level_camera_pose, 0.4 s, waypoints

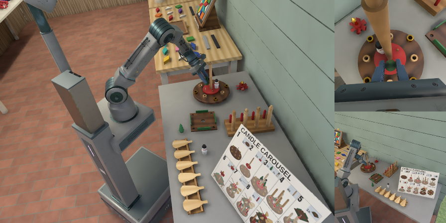R 114 925 1256, 47 83 -31, -54 -1 -84, 25. Base. Camera 1027, -10 67 73, 99 14 0
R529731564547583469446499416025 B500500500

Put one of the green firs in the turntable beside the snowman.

R533732569545582466440500420000
